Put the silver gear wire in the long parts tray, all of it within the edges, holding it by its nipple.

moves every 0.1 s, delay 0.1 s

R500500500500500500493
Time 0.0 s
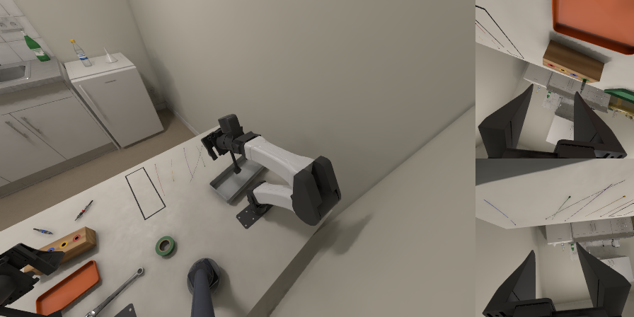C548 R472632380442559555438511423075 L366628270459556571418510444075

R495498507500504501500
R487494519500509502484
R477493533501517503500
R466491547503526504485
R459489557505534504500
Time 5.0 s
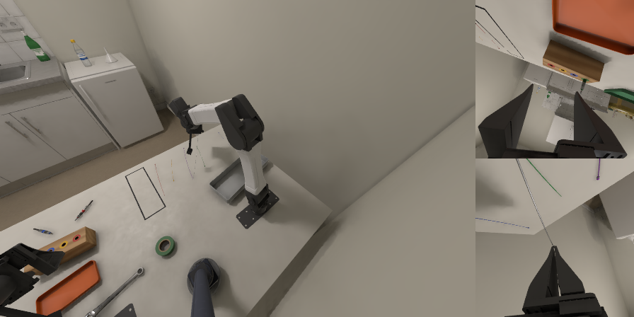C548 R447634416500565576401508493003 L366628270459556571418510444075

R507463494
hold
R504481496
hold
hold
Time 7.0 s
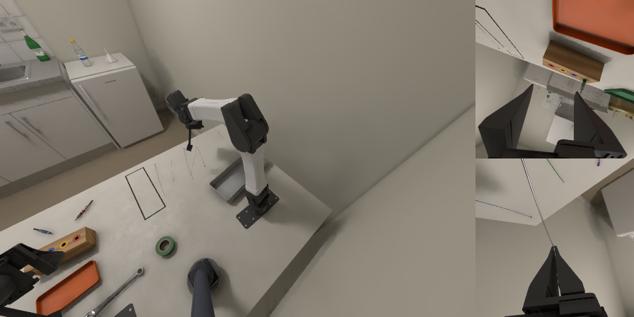C548 R449627414502563577401511494003 L366628270459556571418510444075

hold
hold
hold
hold
hold
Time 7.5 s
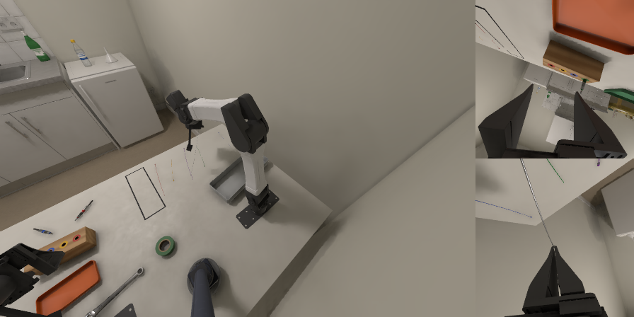C548 R449627414502563577401511494003 L366628270459556571418510444075

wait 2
R517486495503504500500
R536485491504509500500
R557479485506513499500
R575475479507517498500
R587475476508521497500
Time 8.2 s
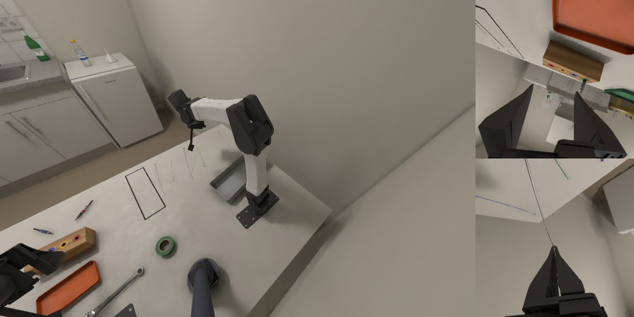C548 R457623411506561579401510499003 L366628270459556571418510444075

R592477474508523497500
R593484472506524497500
R592494469502524497500
R589506467498523498500
R586517465494522499500
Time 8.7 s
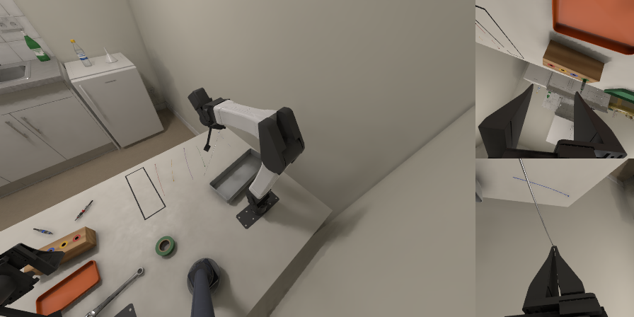C548 R482617404522555580403509521003 L366628270459556571418510444075

R583527463491522501500
R580534462489521502500
R574537466488520504500
R566538470489517506500
R552533476490513506500
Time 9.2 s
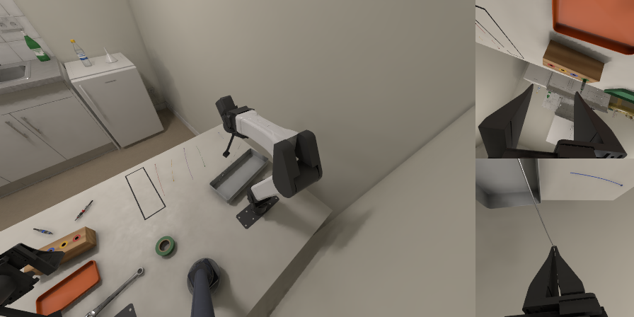C548 R510624394541560568411511544003 L366628270459556571418510444075

R537527480492508506500
R521518487494503505500
R509511493
hold
hold
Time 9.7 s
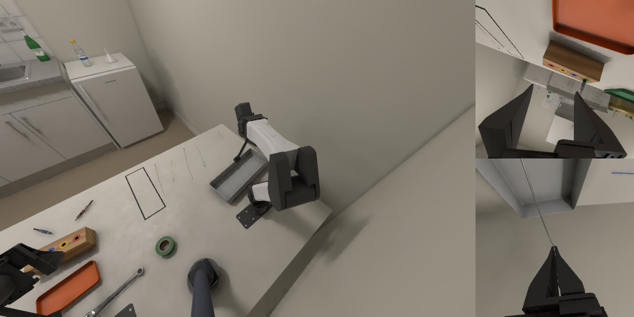C548 R522631388546567558416511554003 L366628270459556571418510444075

R499504500
hold
hold
hold
hold
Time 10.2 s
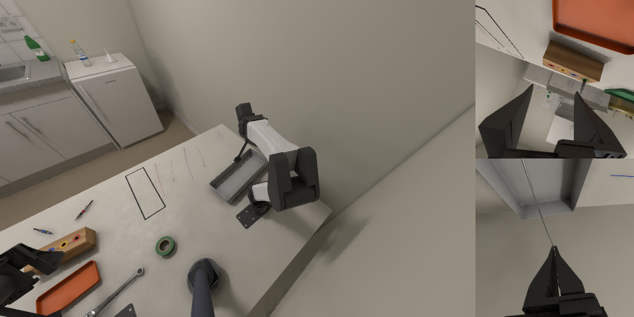C548 R522631388545568558416511553003 L366628270459556571418510444075

hold
hold
hold
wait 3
R500518499499500500500
R499533498497501500500
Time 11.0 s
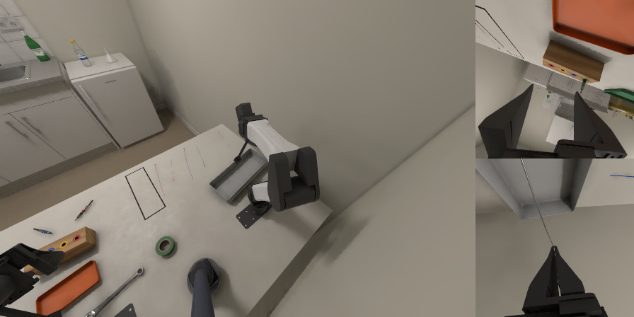C548 R522632388545568558416511553003 L366628270459556571418510444075

R499549497497501499500
R499558497498501499500
R500557499
R500550502504502499500
R498540507
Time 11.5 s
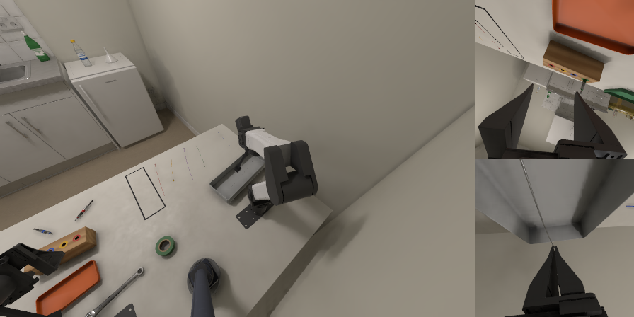C548 R523649385546572552416516552003 L366628270459556571418510444075

R497532509
R497525510
R497518509
R498512508
hold
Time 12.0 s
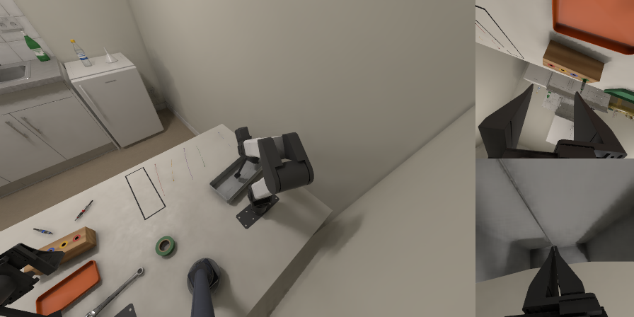C548 R523658386547570555417515553003 L366628270459556571418510444075

hold
hold
hold
R500504498500500500514
hold
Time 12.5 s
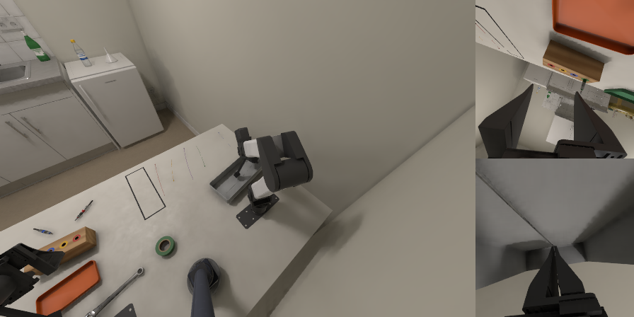C548 R522658387547568556417512554016 L366628270459556571418510444075

R500504498500500500503
R499492499
R498472502502500501511
R497453503503500501500
R495435503505500501528
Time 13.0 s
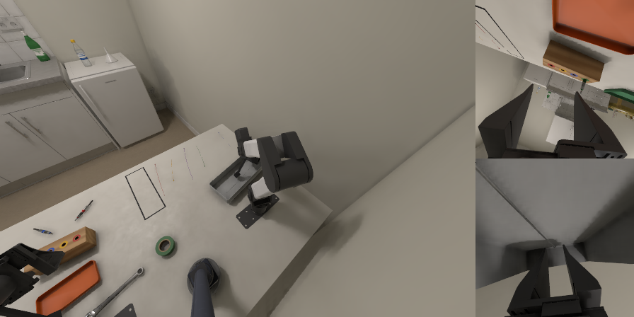C548 R522656387547568556417513554030 L366628270459556571418510444075

R492423500508500500500
R491423488508499497522
R493432475506500493500
R497441470504501491500
R502456472502502491500
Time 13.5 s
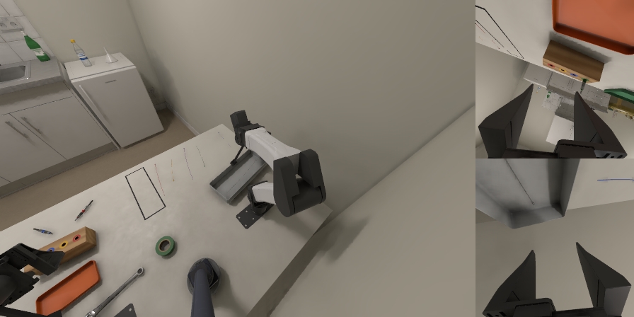C548 R516631388543561567414504551075 L366628270459556571418510444075

R507471479
R510483485500504494500
hold
hold
hold
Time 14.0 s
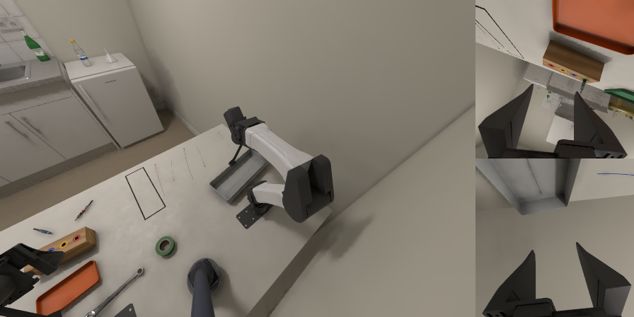C548 R518626383548559565416510553075 L366628270459556571418510444075

hold
hold
hold
hold
hold
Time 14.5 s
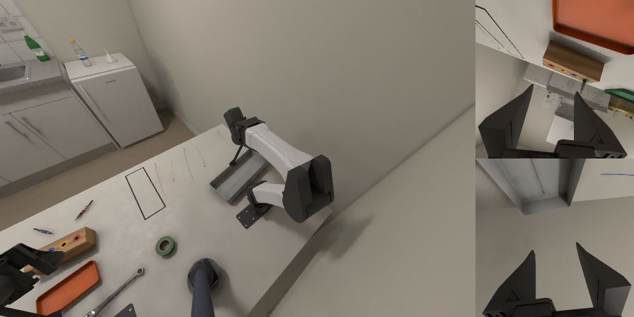C548 R518626382548559565416510553075 L366628270459556571418510444075

hold
hold
hold
hold
hold
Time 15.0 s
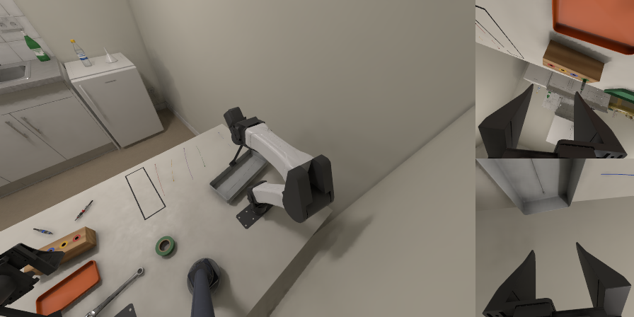C548 R518626382548559565416510553075 L366628270459556571418510444075

done
